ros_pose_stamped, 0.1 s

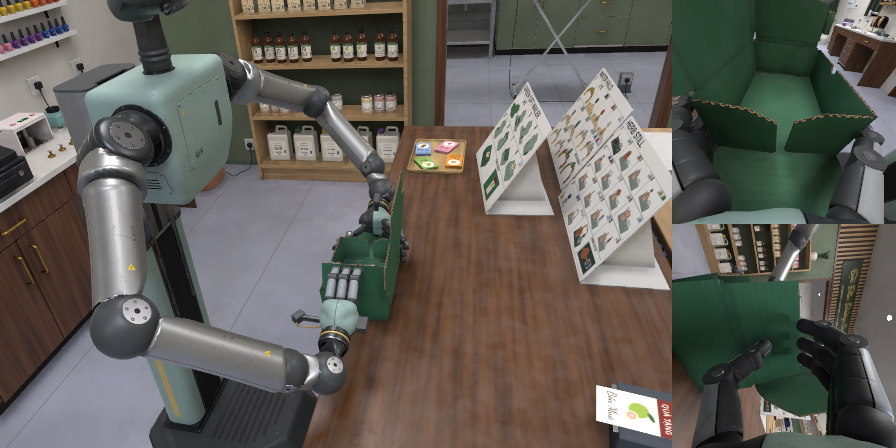R 476 -142 128, -2 99 13, -1 -13 99, 29, tips 0 -24 145, 23 23 147, 0 22 146, -23 23 147. L 472 95 39, 1 -97 -24, -100 -2 4, 126, tips 0 89 137, 23 -94 133, 0 -89 137, -23 -88 138. Base. Camera 707 -989 819, -24 82 -53, 97 23 -8
right_pose: {position: {x: 0.4763, y: -0.1425, z: 0.1285}, orientation: {x: 0.008, y: -0.658, z: -0.753, w: 0.004}}
right_gripper: {position: 0.0286}
right_thumb: {thumb_x: 0.0000, thumb_y: -0.0239, thumb_z: 0.1447}
right_index: {index_x: 0.0230, index_y: 0.0230, index_z: 0.1466}
right_middle: {middle_x: 0.0000, middle_y: 0.0223, middle_z: 0.1464}
right_ring: {ring_x: -0.0230, ring_y: 0.0228, ring_z: 0.1467}
left_pose: {position: {x: 0.4720, y: 0.0952, z: 0.0390}, orientation: {x: 0.569, y: -0.542, z: 0.430, w: 0.444}}
left_gripper: {position: 0.1261}
left_thumb: {thumb_x: 0.0000, thumb_y: 0.0892, thumb_z: 0.1366}
left_index: {index_x: 0.0230, index_y: -0.0945, index_z: 0.1333}
left_middle: {middle_x: 0.0000, middle_y: -0.0886, middle_z: 0.1374}
left_ring: {ring_x: -0.0230, ring_y: -0.0878, ring_z: 0.1382}
base: {forward: 0.0000, left: 0.0000, turn_left: 0.000}

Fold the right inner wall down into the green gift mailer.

right_pose: {position: {x: 0.4765, y: -0.1405, z: 0.0939}, orientation: {x: 0.008, y: -0.685, z: -0.728, w: 0.004}}
right_gripper: {position: 0.0290}
right_thumb: {thumb_x: 0.0000, thumb_y: -0.0241, thumb_z: 0.1449}
right_index: {index_x: 0.0230, index_y: 0.0233, index_z: 0.1463}
right_middle: {middle_x: 0.0000, middle_y: 0.0226, middle_z: 0.1464}
right_ring: {ring_x: -0.0230, ring_y: 0.0224, ring_z: 0.1462}
left_pose: {position: {x: 0.4718, y: 0.0948, z: 0.0390}, orientation: {x: 0.569, y: -0.542, z: 0.431, w: 0.444}}
left_thumb: {thumb_x: 0.0000, thumb_y: 0.0877, thumb_z: 0.1376}
left_index: {index_x: 0.0230, index_y: -0.0949, index_z: 0.1329}
left_middle: {middle_x: 0.0000, middle_y: -0.0865, middle_z: 0.1382}
left_ring: {ring_x: -0.0230, ring_y: -0.0872, ring_z: 0.1386}
base: {forward: 0.0000, left: -0.0001, turn_left: 0.000}
